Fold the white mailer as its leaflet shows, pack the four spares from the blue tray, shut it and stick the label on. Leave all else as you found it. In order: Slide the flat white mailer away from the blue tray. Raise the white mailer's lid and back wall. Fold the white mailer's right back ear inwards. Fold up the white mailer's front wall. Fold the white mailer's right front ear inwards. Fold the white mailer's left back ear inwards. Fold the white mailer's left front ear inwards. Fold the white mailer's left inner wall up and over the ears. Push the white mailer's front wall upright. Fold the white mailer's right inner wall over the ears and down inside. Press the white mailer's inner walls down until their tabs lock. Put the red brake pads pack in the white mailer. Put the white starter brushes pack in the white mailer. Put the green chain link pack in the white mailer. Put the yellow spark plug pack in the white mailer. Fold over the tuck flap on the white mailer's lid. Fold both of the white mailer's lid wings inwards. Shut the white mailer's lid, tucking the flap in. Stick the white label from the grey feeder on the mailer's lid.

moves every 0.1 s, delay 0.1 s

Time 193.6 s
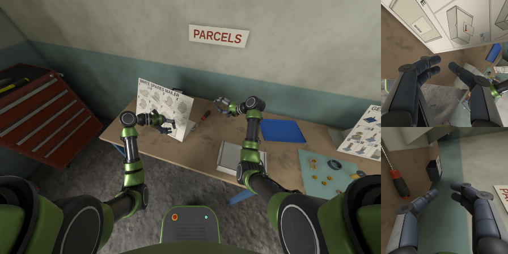C553 R535643403422518560486402511024t500479646i512520646m488520646e559646292 L466652360555582517580443519015t500516645i512485646m488485646e433657271 E500553

B530520530
B522515522
B513509513
hold
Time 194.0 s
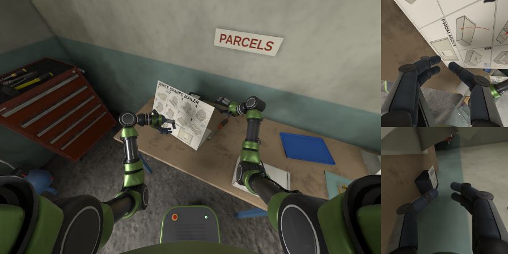C553 R536643403422518560486402511024t500479646i512520646m488520646e560646291 L466652360555582517580443519015t500516645i512485646m488485646e434657271 E500553

hold
hold
hold
hold
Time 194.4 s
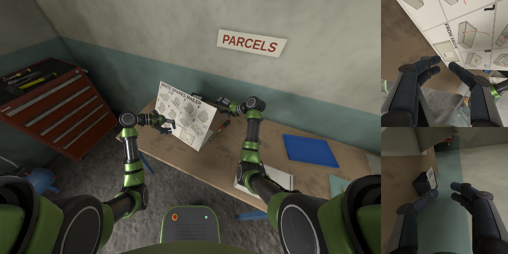C553 R535643403422517560486402511024t500479646i512520646m488520646e559646293 L466651361555582518580443519015t500516645i512485646m488485646e433657272 E500553

hold
hold
hold
hold
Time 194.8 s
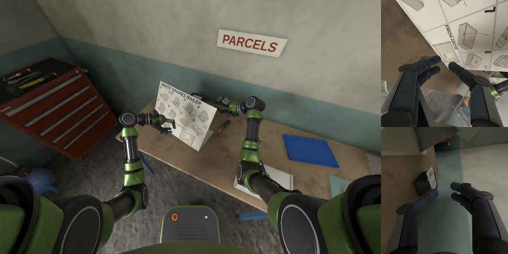C553 R535643403422518560486402511024t500479646i512520646m488520646e559646292 L466652361555582517580443519015t500516645i512485646m488485646e433657272 E500553

hold
hold
hold
hold
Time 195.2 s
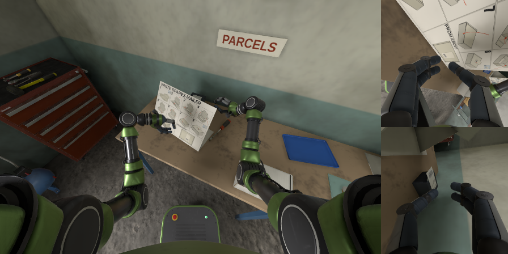C553 R535643403422518560486402511024t500479646i512520646m488520646e559646293 L466652361555582518580443519015t500516645i512485646m488485646e433657272 E500553

R494506504
R488513509
R480523516
R474531522
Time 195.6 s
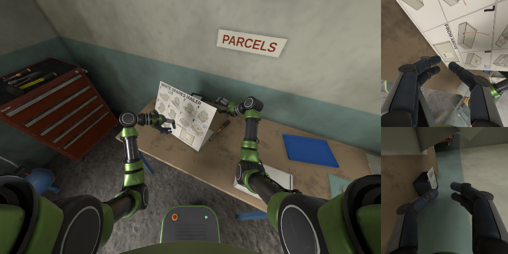C553 R533646405422517560486402511024t500479646i512520646m488520646e558646293 L466652361555582518580443519015t500516645i512485646m488485646e433657272 E500553

R470536525500499500500
R470536525
R474531521
R480523516
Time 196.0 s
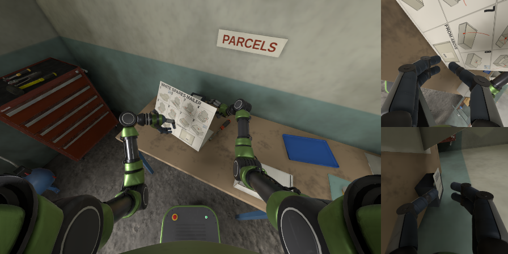C553 R524657414421517559487401511024t500479646i512520646m488520646e555644297 L466652361555582518580443519015t500516645i512485646m488485646e433657272 E500553

R488513509
hold
hold
hold
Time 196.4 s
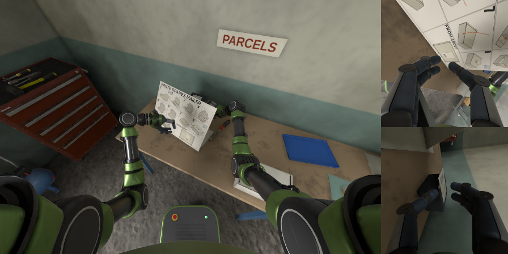C553 R520662417421517559486402511024t500479646i512520646m488520646e553642300 L466652361555582518580443519015t500516645i512485646m488485646e433657272 E500553

hold
R497502502
R494505505
R489509508
R486512511500499500500
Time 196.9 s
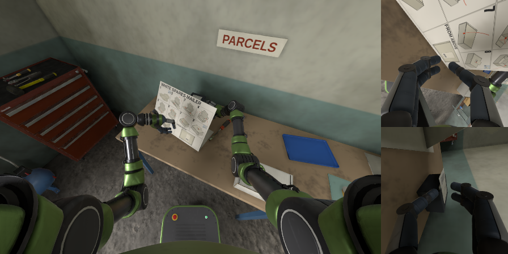C553 R519663418421517559486402511024t500479646i512520646m488520646e553641301 L466652361555582518580443519015t500516645i512485646m488485646e433657272 E500553

R483514512
R482513513
R481511514
R480507515
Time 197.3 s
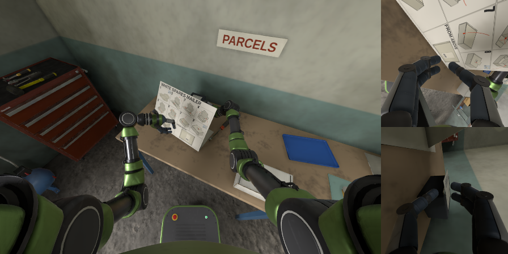C553 R514668423421517558486402511024t500479646i512520646m488520646e551638305 L466652361555582518580443519015t500516645i512485646m488485646e433657272 E500553

R478504515500499499500
R478501514
R482500511
R486499508
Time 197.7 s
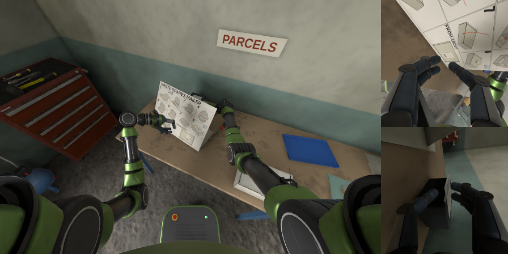C553 R507669428420518558486402510024t500479646i512520646m488520646e549633310 L466652361555582518580443519015t500516645i512485646m488485646e433657272 E500553

R492498505
hold
R499498500
Rt500505500i500496500m500496500
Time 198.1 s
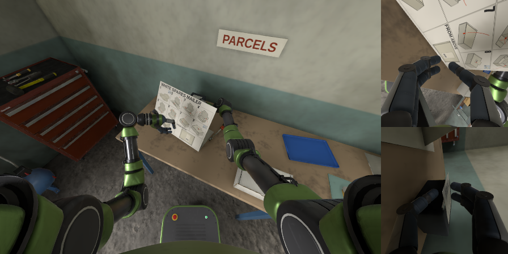C553 R504669430420518558486402511024t500479646i512520646m488520646e547629313 L466652361555582518580443519015t500516645i512485646m488485646e433657272 E500553

Ri500495500
Rt500505500i500495500m500496500
Rt500505500i500495500m500495500
Rt500505500i500495500
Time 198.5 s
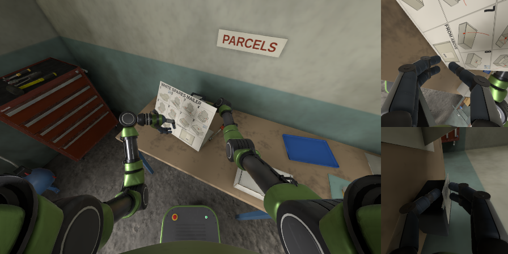C553 R504669430420518558485402511014t500484646i512515647m488516646e547629314 L466652361555582518580443519015t500516645i512485646m488485646e433657272 E500553

Rt500505500i500495500m500495500
Rt500505500i500495500m500495500
Rt500505500i500495500m500495500
Rt500505500i500495500m500495500
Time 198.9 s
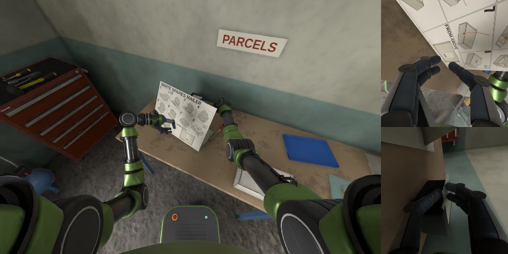C553 R504669430420518558485402511002t500491646i512510647m488510647e547629313 L466652361555582518580443519015t500516645i512485646m488485646e433657272 E500553

Ri500499500m500495500
Rt500503499i500498499m500498499
Rt500506496i500494497m500495497
Rt500510494i500491496m500493496
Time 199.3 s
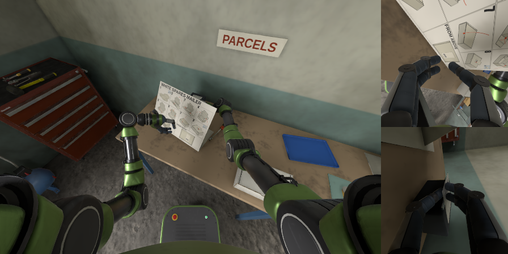C553 R504669430420518558486402511000t500493646i512508647m488509647e547629314 L466652361555582518580443519015t500516645i512485646m488485646e433657272 E500553

Rm500492496
hold
hold
R502498497t500508496
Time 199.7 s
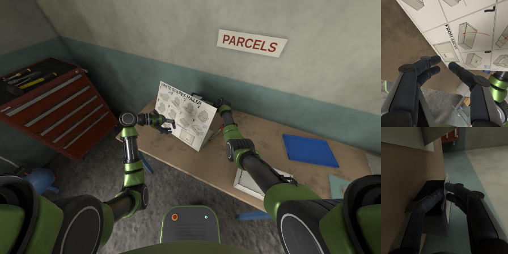C553 R504669430420518558486402510000t500494644i512507646m488509646e547629314 L466652361555582518580443519015t500516645i512485646m488485646e433657272 E500553

R503495496
R506490494
R510485492
R513480490501500501500m500492497
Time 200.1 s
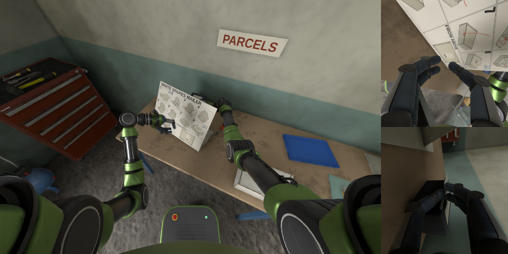C553 R505668429420518558485402511000t500495644i512507646m488508646e547630312 L466652361555582517580443519015t500516645i512485646m488485646e433657272 E500553

R513478490
R512477490
R512477490
R512477490
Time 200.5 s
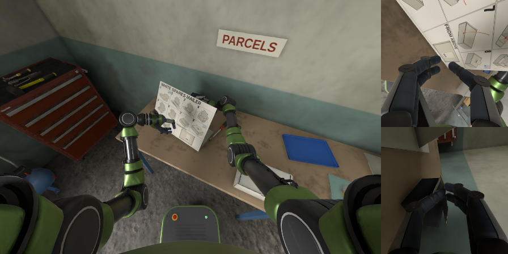C553 R509660426420517558486402510000t500495644i512507646m488508646e549634309 L466652361555582518580443519015t500516645i512485646m488485646e433657272 E500553

R513477490
R513477490
R512478491
R508483493
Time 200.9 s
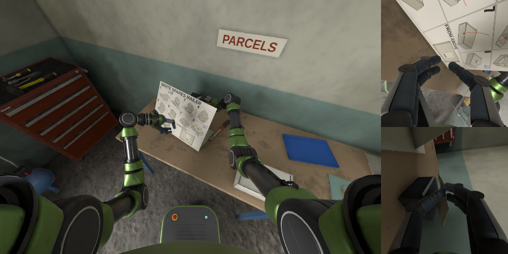C553 R513654423420517558486402510000t500495644i512507646m488508646e551636307 L466652361555582518580443519015t500516645i512485646m488485646e433657272 E500553

hold
hold
hold
hold
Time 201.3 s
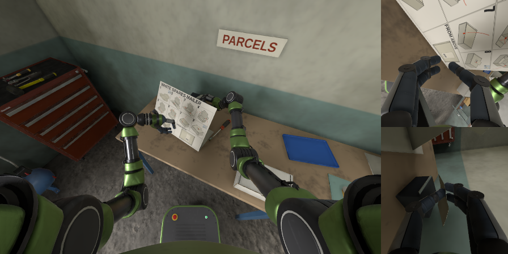C553 R514651422420517558486401510000t500495644i512507646m488508646e552637306 L466652361555582518580443519015t500516645i512485646m488485646e433657272 E500553

hold
B497497498
B491492494
B485485489
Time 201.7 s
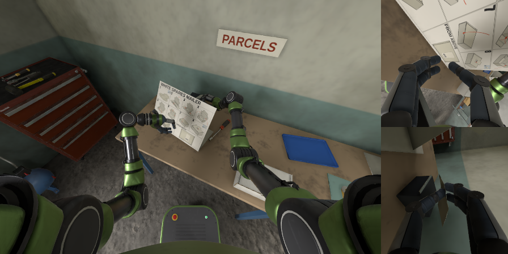C553 R515651422420517558486402510000t500495644i512507646m488508646e553637305 L466652360555582517580443519015t500516645i512485646m488485646e434657271 E500553

B479479485
B473474481
B468470477
Rt500507497i500491496 B463466473
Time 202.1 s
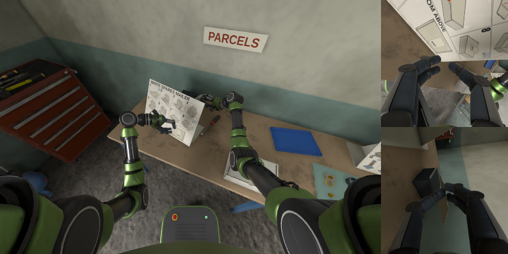C553 R515651422420517558486401510000t500495644i512507646m488508646e550637307 L466652360555582517580443519015t500516645i512485646m488485646e431657272 E500553

B459462471
B456458468
B453456466
B450454465
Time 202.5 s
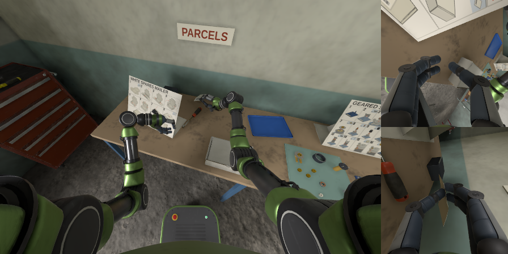C553 R514651422420517558486401510000t500494644i512507646m488508646e548637309 L466652360555582517580443519015t500516645i512485646m488485646e430657273 E500553

B449453464
B449453463
B449454463
B450454465
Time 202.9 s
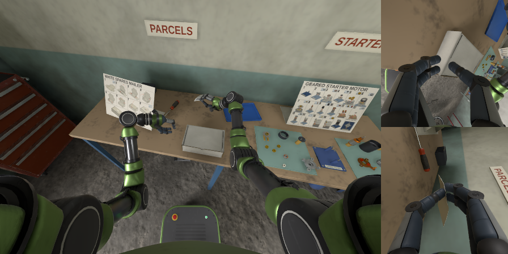C553 R514651422420517558486401510000t500494644i512507646m488508646e547637310 L466652361554582518580443519015t500516645i512485646m488485646e429657274 E500553

B453455466
B456458468
B459462470
B462465473
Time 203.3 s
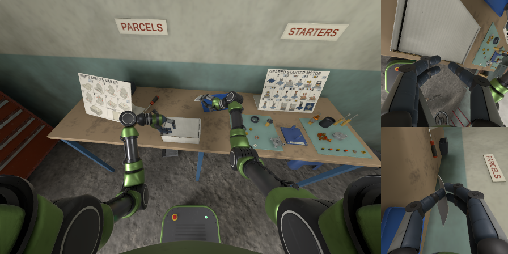C553 R514651422420517558486401510000t500494644i512507646m488508646e548637309 L466652361554582518580443519015t500516645i512485646m488485646e429657274 E500553

B467469476
B473474480
B478479484
B484484489
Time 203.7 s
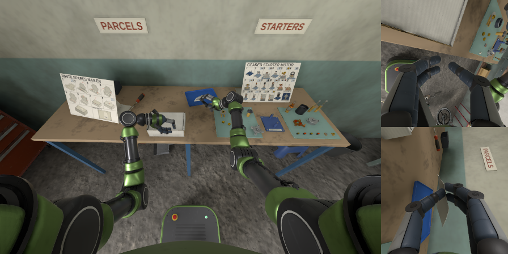C553 R514650423420517558486401510000t500494644i512507646m488508646e549637309 L465652361554582518580443519015t500516645i512485646m488485646e431657274 E500553

R498500500 B490490493
hold
hold
hold
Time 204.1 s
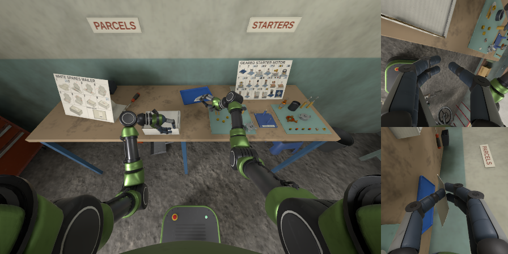C553 R514651423420517558486401510000t500494644i512507646m488508646e551637307 L465652361554582518580443519015t500516645i512485646m488485646e432657273 E500553

hold
hold
hold
hold
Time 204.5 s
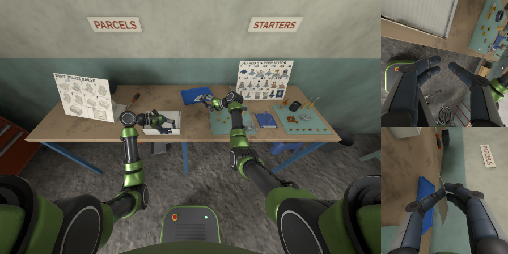C553 R514651422420517558486401510000t500494644i512507646m488508646e552637306 L466652361555582518580443519015t500516645i512485646m488485646e433657272 E500553

hold
hold
hold
hold
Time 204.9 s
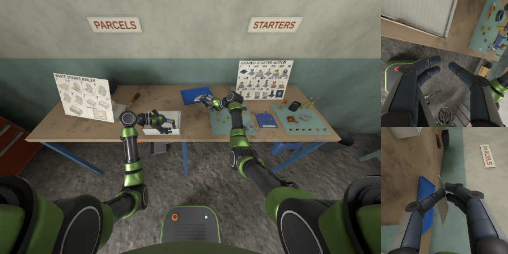C553 R514651422420517558486401510000t500494644i512507646m488508646e552637306 L466652361555582518580443519015t500516645i512485646m488485646e433657272 E500553

Rt500506498m500492496
hold
hold
R490496494498498501500 L490500507
R479493488495495502500 L478500516
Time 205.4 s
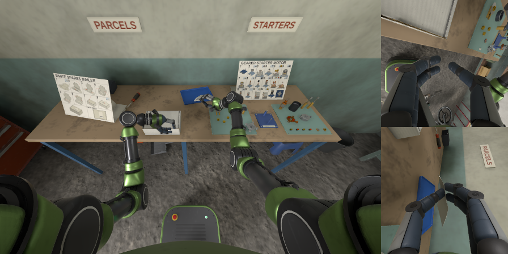C553 R514651422420517558486401510000t500494645i512507646m488507646e552637306 L466652361555582518580443519015t500516645i512485646m488485646e433657272 E500553

R465489480492492504500 L462500527
R454487475489489506500 L450501536
R448485472488487507500 L444501541
R446484470487486507500 L441500543
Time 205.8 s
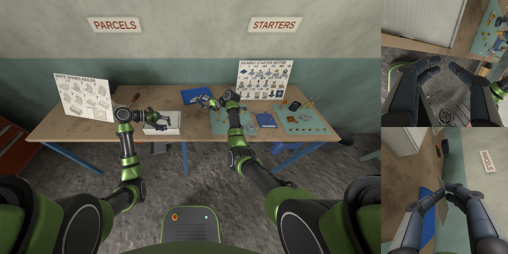C553 R505648417416518551489402517000t500494645i512507646m488507646e549636307 L456652368555582517580443519015t500516645i512485646m488485646e429654279 E500553

R445483470488485507500 L441500543
R445483469488485508500 L440500543
R445485469488485508500 L441500543
R444487469488486507500 L442500542
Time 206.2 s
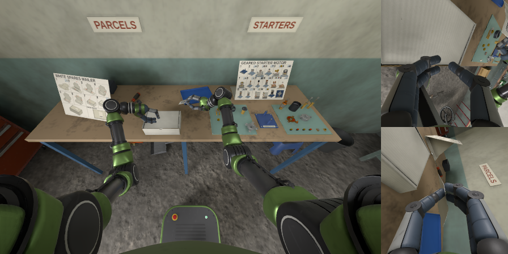C553 R485643406407516532494405530000t500494645i512507646m488507646e542634309 L435653385555582517579442519015t500516645i512485646m488485646e417642296 E500553

R443492469489487507500 L451499536
R443497469490488506500 L463499527
R445505469493492504500 L478499515
R449511470
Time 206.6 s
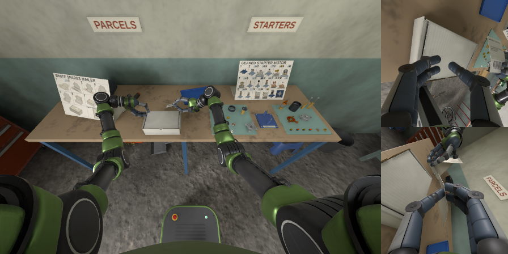C553 R468640397402513518496409540000t500494645i512507646m488507646e537632310 L421653395555582517579442519015t500516645i512485646m488485646e411633304 E500553

R461518476
R476521484
R489517492
hold
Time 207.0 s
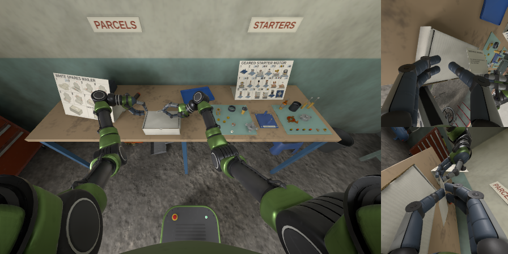C553 R454645390402512514495410543000t500494645i512507646m488507646e531634307 L418653398555582518580443519015t500516645i512485646m488485646e409631306 E500553

hold
L501499499
hold
hold
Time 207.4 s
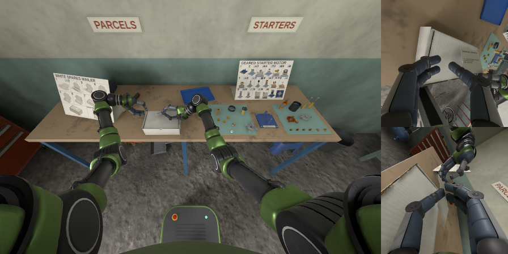C553 R453648389402512514496410543000t500494645i512507646m488507646e530635306 L418653398555582518580443519015t500516645i512485646m488485646e409631306 E500553

hold
hold
R502499499 L502499499
hold
L502498499
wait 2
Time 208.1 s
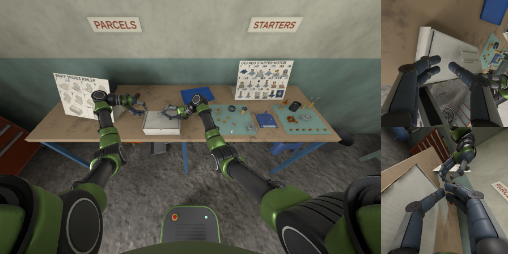C553 R453648389402512514496410543000t500494645i512507646m488507646e531635306 L418653398555582518580443519015t500516645i512485646m488485646e409631306 E500553

R497502498t500506498i500493497m500494498
R494505498t500505498m500495498
R491507498t500504498i500494497m500496498
R491507498
R495509498498500499500i500495497m500496498
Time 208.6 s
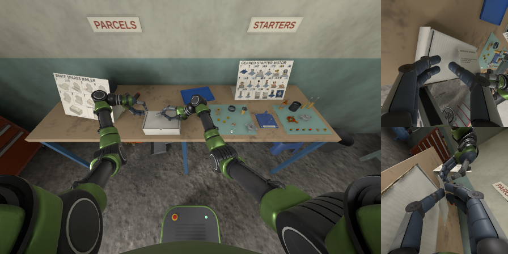C553 R451649389402512514496410543000t500494645i512507646m488508646e530635306 L418653398555582518580443519015t500516645i512485646m488485646e409631306 E500553

R499511497495499497500t500503499i500495498 L503499499
R504512496491497494500 L512500501
R506510495489496492500 L523500505
R506509495489495491500i500495498 L538501509
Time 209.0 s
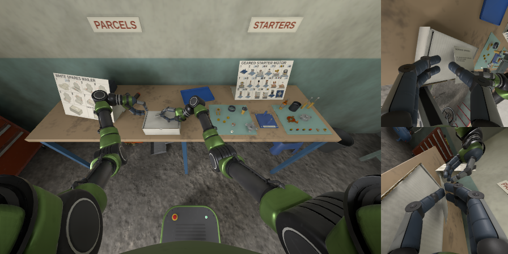C553 R450654388402516511491413549000t500494645i512507646m488508646e529632308 L420653398555582518580443519015t500516645i512485646m488485646e410631307 E500553

R505508495490495492500i500496498 L549501512
R505508495490496493500 L556504513
R504507494491496494500 L557507513
R504508494492497495500m500497499 L548512509
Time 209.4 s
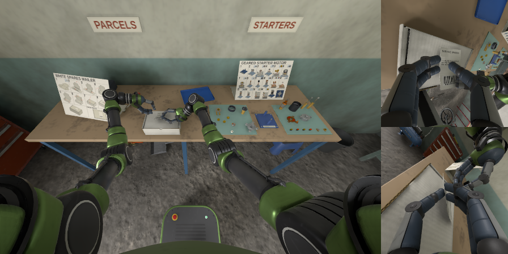C553 R451656387403525505482420557000t500494645i512507646m488508646e528628311 L432654402555582517580443519015t500516645i512485646m488485646e416632307 E500553

R503507494495497496500 L535514505
R502506495 L520511501
R501503497499499499500
L504501499
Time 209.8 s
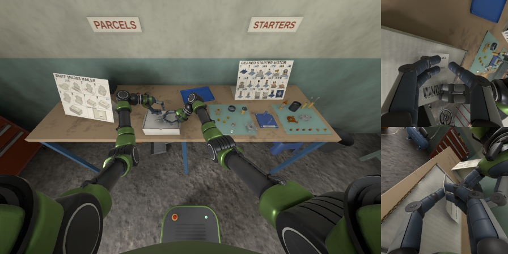C553 R452660385405530500476425562000t500494645i512507646m488508646e526625313 L445658404555582517580443519015t500516645i512485646m488485646e422634307 E500553

hold
hold
hold
R500499498500502500500 L501501498
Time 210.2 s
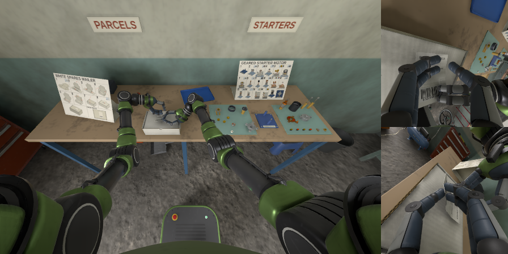C553 R452660385405530499476425562000t500494645i512507646m488508646e527625314 L446659404555582518580443519015t500516645i512485646m488485646e422634307 E500553

R498499497500504500500 L502504498
R497499496500506500500 L503506497
R497499496500506500500 L504506497
R498499496 L503506497
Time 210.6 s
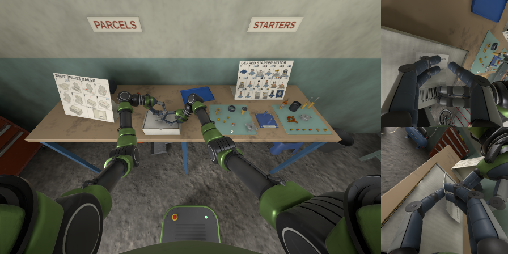C553 R451660385405530503478425563000t500494645i512507646m488508646e527627312 L446660404555582518580443519015t500516645i512485646m488485646e422635307 E500553

L502506498
L501507498
L501508499
L501507499
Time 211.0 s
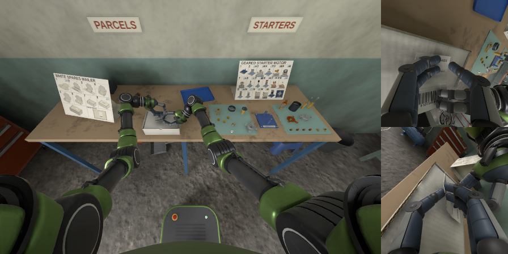C553 R451660385405530506480425564000t500494645i512507646m488508646e527630310 L447662404555582518580443519015t500516645i512485646m488485646e422635306 E500553

L501506499
Lm500499501
Rt500502500i500497499
R501498499t500501500i500499500m500499500 Li500498502m500497502
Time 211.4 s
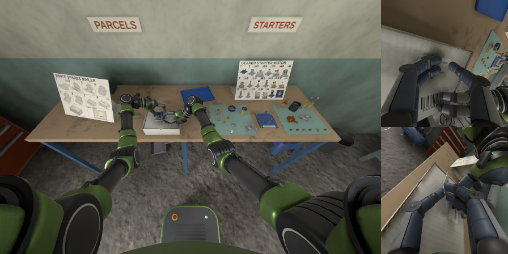C553 R451660385405530506480425564000t500493645i512507646m488508646e527629310 L446664404555582518580443519013t500516645i512486645m488487645e423635307 E500553

Rt500499500i500501500m500501500 Li500497502m500496502
Rt500498500i500502500m500502500 Li500496502m500495502
Rt500496500i500504500m500504500 Li500495502m500494502
Rt500495500i500505500m500505500
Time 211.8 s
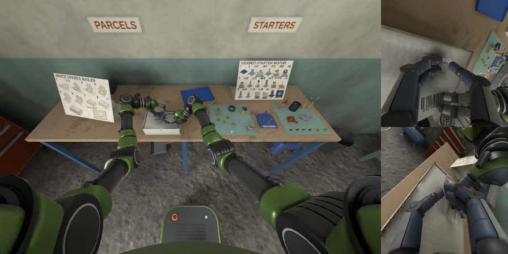C553 R451660385405530506480425563000t500492645i512508646m488510646e527629310 L446664404555582518580443519012t500516645i512487646m488488646e422635307 E500553

Rt500492500i500506500 Li500494502m500493502
Rt500492499
Li500493502m500492502
Rt500496499m500501500
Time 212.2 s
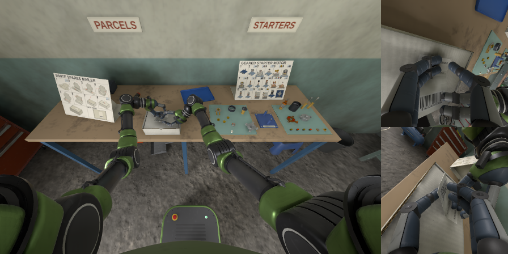C553 R450660385405530506480425563012t500484645i512514646m488514646e527629310 L446664404555582518580443519012t500516645i512487646m488487646e423635307 E500553

Rt500498500 Li500493503m500492503
R503498498 Li500492503m500491503
Rt500500501
R502497498t500501500 Lm500491503
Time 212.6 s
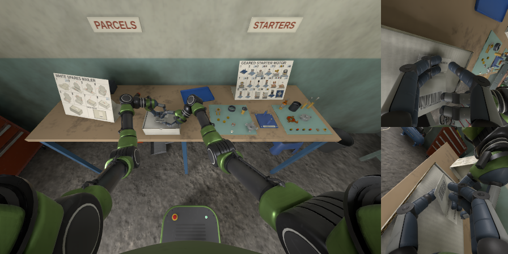C553 R450660385405530506481425563017t500481645i512515646m488515647e527629310 L447664404555582518580443519013t500516645i512486646m488486646e423635307 E500553

Rt500502500
Rt500502500 Li500492502m500491503
Rt500502500
Lm500490503
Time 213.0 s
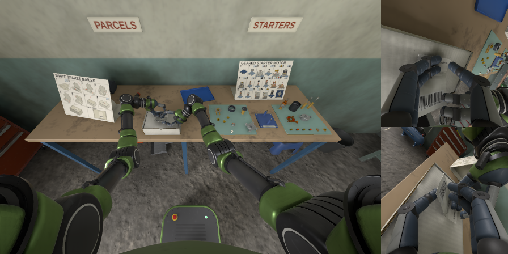C553 R450659385405530506480425563015t500482645i512515646m488515647e527629310 L446664404555582518580443519014t500516645i512485646m488486646e422635307 E500553

Rt500501500 Li500492503
hold
Li500491503
R501499499
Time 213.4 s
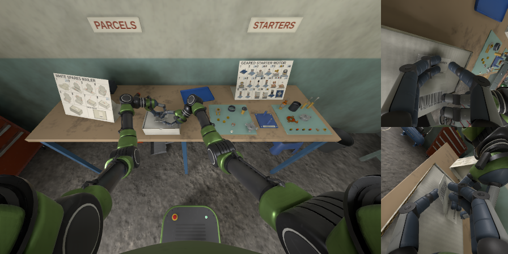C553 R450659385405530506480425563014t500484645i512515646m488515647e527629310 L446664404555582518580443519014t500516645i512485647m488485647e422635307 E500553

R501499498 Lm500490502
R502499497 Li500491502
R502499497
R502499497 Lm500490503
